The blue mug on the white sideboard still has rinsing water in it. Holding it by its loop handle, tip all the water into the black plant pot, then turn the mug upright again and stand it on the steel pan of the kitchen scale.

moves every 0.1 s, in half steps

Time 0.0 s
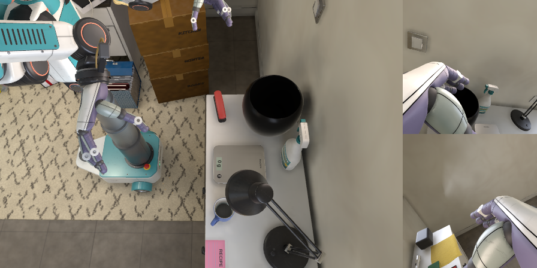C566 R455629300563558448435502424093t515490622i521603619m504605623r487605619l472601598e379568312 L502667420512555417402496483093t515510622i521397619m504395623r487394619l472399598e430701495

R500502500 L500502500
R500506500 L500506500
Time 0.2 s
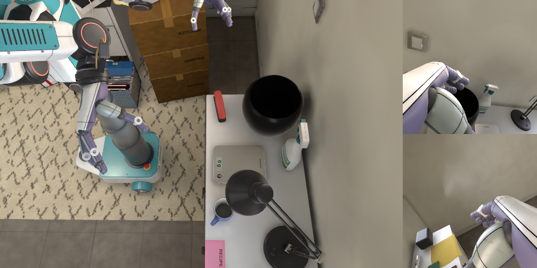C566 R455629300563558448435502424093t515490622i521603619m504605623r487605619l472601598e379568312 L502667420512555417402496483093t515510622i521397619m504395623r487394619l472399598e430701495

R500516500e498518493 L500514500e505510497
R498528499e495536488 L498528499e507526498
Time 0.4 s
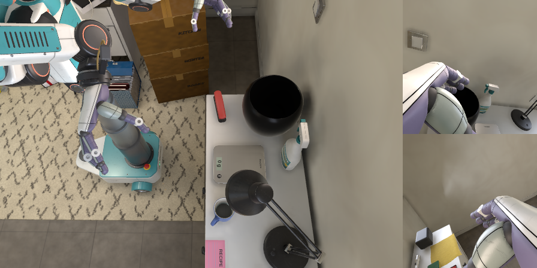C566 R455632300563558449435502424093t515490622i521603619m504605623r487605619l472601598e380569311 L502669420512555417402496483093t515510622i521397619m504395623r487394619l472399598e430702495

R498540499e495546488 L498540499e505536497
R500548500e501548490 L500548500e501542498
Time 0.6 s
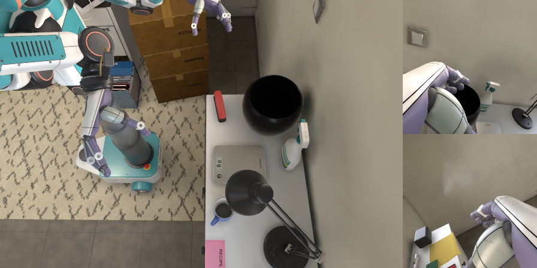C566 R455636300563558449435502424093t515490622i521603619m504605623r487605619l472601598e380575309 L502674419512555417402496483093t515510622i521397619m504395623r487394619l472399598e430707495

R500554500e505548491 L499554502e498544499
R500548500e502546492 L500550500e503542499
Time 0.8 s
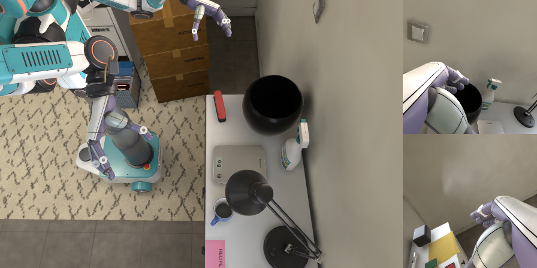C566 R455642300563558449435502424093t515490622i521603619m504605623r487605619l472601598e381580308 L502680420512555417402495483093t515510622i521397619m504395623r487394619l472399598e429712495

R500542500e497544495 L500542500e507538498
R499542502e497544497 L500540500e507538498
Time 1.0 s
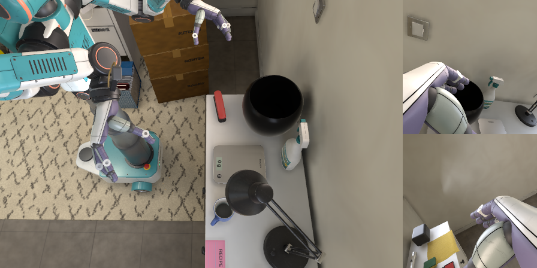C566 R455646300563558448435502424093t515490622i521603619m504605623r487605619l472601598e381585308 L502684420512555417402496483093t515510622i521397619m504395623r487394619l472399598e429717494

R499544502e497544497 L499542502e506538500
R500544500e497544497 L500544500e506538500
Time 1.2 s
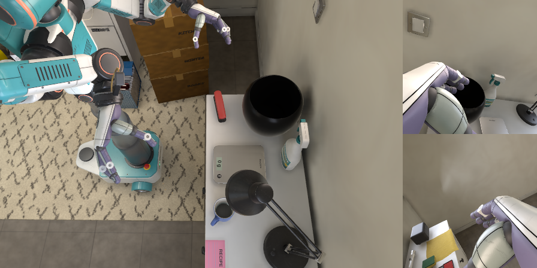C566 R455651301563558449435502424093t515490622i521603619m504605623r487605619l472601598e381590307 L502689420512555417402496483093t515510622i521397619m504395623r487394619l472399598e429722494

R500542500e495544496 L500542500e507538498
R498542499e495544496 L498542499e507538498
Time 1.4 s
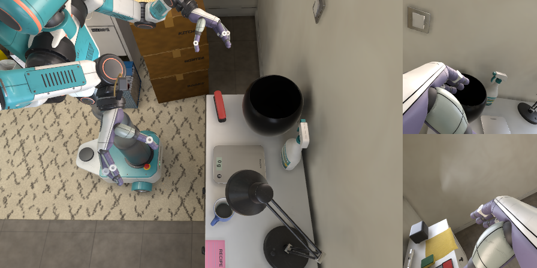C566 R455656300563558449435502424093t515490622i521603619m504605623r487605619l472601598e381595307 L503694420512555417402496483093t515510622i521397619m504395623r487394619l472399598e429726494

R498540499e495544496 L498540499e509538499
R500540500e495544496 L500540500e509538499
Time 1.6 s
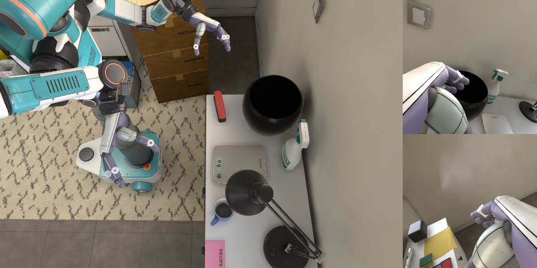C566 R455660300563558448435502424093t515490622i521603619m504605623r487605619l472601598e381600306 L502698420512555417402496483093t515510622i521397619m504395623r487394619l472399598e429731494

R499542502e497544497 L500542500e509538499
R499544502e497546495 L500544500e506540500
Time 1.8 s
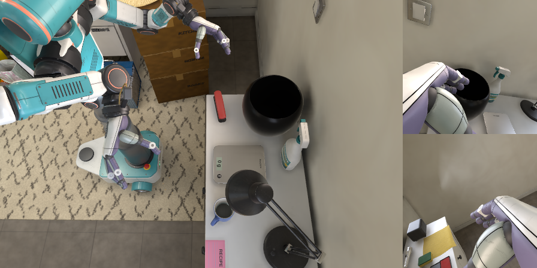C566 R455664301563558449435502424093t515490622i521603619m504605623r487605619l472601598e381605305 L503703419512555417402496483093t515510622i521397619m504395623r487394619l472399598e430736494

R498540499e496546494 L497540501e509538499
R498530499e489544496 L497528501e517532499
